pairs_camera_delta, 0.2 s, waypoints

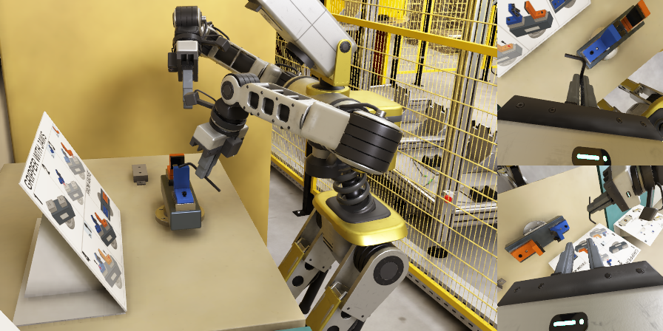R -136 -146 1258, 3 95 -30, 8 -31 -95, 25. L -93 11 1160, -38 73 57, 61 -27 75, 5. Base. Camera 611, 3 -93 -36

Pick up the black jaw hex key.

R: position x=+8 y=+8 z=-11 rotation rx=-5.6 ry=-10.0 rz=-5.0 | L: position x=-15 y=-84 z=+33 rotation rx=+11.2 ry=+24.3 rz=+19.0 grip=-4 | base forward=+0 left=+0 turn_left=+0.0
